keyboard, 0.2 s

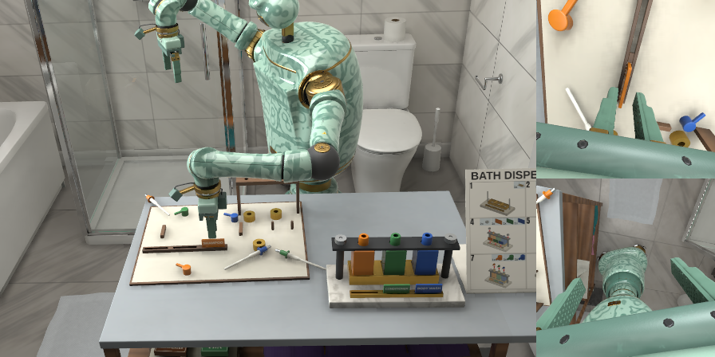R -326 709 1799, 0 100 0, -39 0 92, 110. L -181 962 1295, 1 100 0, -2 0 100, 21. Base. Camera 1032, -2 53 85, 100 3 0

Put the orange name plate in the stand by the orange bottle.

L> a1 f15 s1
